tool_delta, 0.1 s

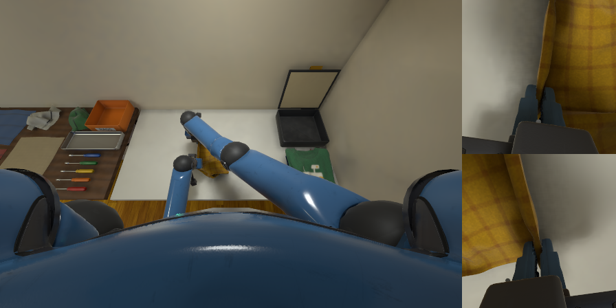R -185 759 473, 0 99 13, -100 0 1, 9. L -183 764 337, 2 90 43, 100 -1 -1, 9. Base. Head 0 63. Camera 796, 0 89 45, 100 0 0

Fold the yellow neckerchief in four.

R501505504500500500496 L499494504500499499496 B500500500
